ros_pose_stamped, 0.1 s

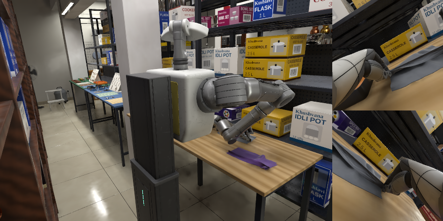R 583 32 32, 52 -17 -84, 85 0 53, 0, tips 17 41 136, 19 53 135, 7 49 68, -11 47 60. L 583 260 29, 53 -16 -84, -85 0 -53, 0, tips 19 -53 133, 17 -66 135, 7 -49 67, -11 -47 60. Base. Camera -484 -735 597, 50 82 -28, 84 -54 -6
right_pose: {position: {x: 0.5830, y: 0.0318, z: 0.0318}, orientation: {x: 0.693, y: 0.662, z: 0.135, w: 0.253}}
right_gripper: {position: 0.0000}
right_thumb: {thumb_x: 0.0168, thumb_y: 0.0407, thumb_z: 0.1358}
right_index: {index_x: 0.0188, index_y: 0.0526, index_z: 0.1348}
right_middle: {middle_x: 0.0069, middle_y: 0.0488, middle_z: 0.0676}
right_ring: {ring_x: -0.0108, ring_y: 0.0469, ring_z: 0.0602}
left_pose: {position: {x: 0.5828, y: 0.2602, z: 0.0289}, orientation: {x: -0.662, y: 0.693, z: -0.249, w: 0.142}}
left_gripper: {position: 0.0000}
left_thumb: {thumb_x: 0.0190, thumb_y: -0.0529, thumb_z: 0.1333}
left_index: {index_x: 0.0169, index_y: -0.0662, index_z: 0.1348}
left_middle: {middle_x: 0.0070, middle_y: -0.0486, middle_z: 0.0675}
left_ring: {ring_x: -0.0107, ring_y: -0.0471, ring_z: 0.0600}
base: {forward: 0.0000, left: 0.0000, turn_left: 0.000}

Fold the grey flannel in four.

right_pose: {position: {x: 0.5823, y: 0.0316, z: 0.0319}, orientation: {x: 0.693, y: 0.662, z: 0.135, w: 0.253}}
right_thumb: {thumb_x: 0.0168, thumb_y: 0.0397, thumb_z: 0.1338}
right_index: {index_x: 0.0178, index_y: 0.0606, index_z: 0.1348}
right_middle: {middle_x: 0.0069, middle_y: 0.0478, middle_z: 0.0736}
right_ring: {ring_x: -0.0108, ring_y: 0.0459, ring_z: 0.0652}
left_pose: {position: {x: 0.5828, y: 0.2606, z: 0.0289}, orientation: {x: -0.662, y: 0.693, z: -0.248, w: 0.143}}
left_gripper: {position: 0.0004}
left_thumb: {thumb_x: 0.0160, thumb_y: -0.0399, thumb_z: 0.1333}
left_index: {index_x: 0.0169, index_y: -0.0662, index_z: 0.1338}
left_middle: {middle_x: 0.0070, middle_y: -0.0476, middle_z: 0.0715}
left_ring: {ring_x: -0.0107, ring_y: -0.0441, ring_z: 0.0670}
base: {forward: 0.0000, left: -0.0001, turn_left: 0.000}
